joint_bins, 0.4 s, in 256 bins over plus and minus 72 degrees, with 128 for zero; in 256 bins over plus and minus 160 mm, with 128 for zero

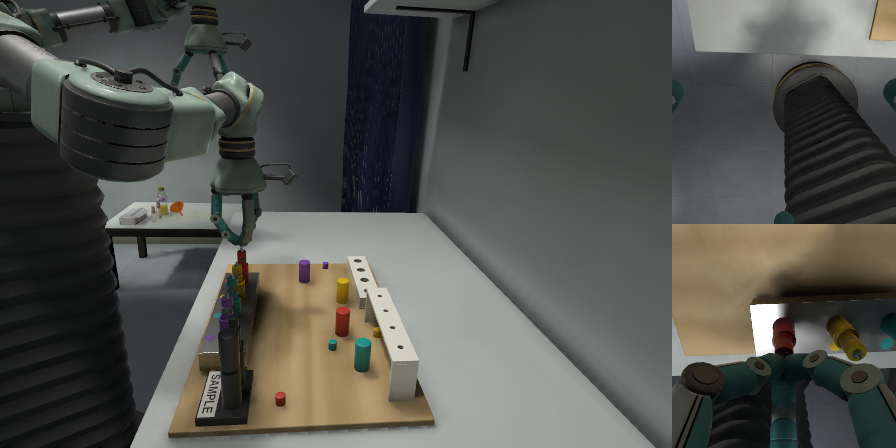R joints 39 69 -46 124 112 -117 -120, 364 -368 125, 0 -1 -100, -90 -44 1, 0, tips 0 -8 145, 7 4 144, -7 4 144. L joints 106 10 -85 92 -114 119 -46, 452 -25 360, 0 0 -100, 0 -100 0, 142, tips 0 82 147, 71 -41 147, -71 -41 147. Torso joints 480. Base. Camera 76 -1011 400, 58 74 -33, 79 -61 4

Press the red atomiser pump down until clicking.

126 127 128 127 125 130 126 0 128 130 127 126 127 127 131 127 127 128 128 128 128 128 128 128 255 128 128 128 128 128 128 128 128 128 128 128 128 128
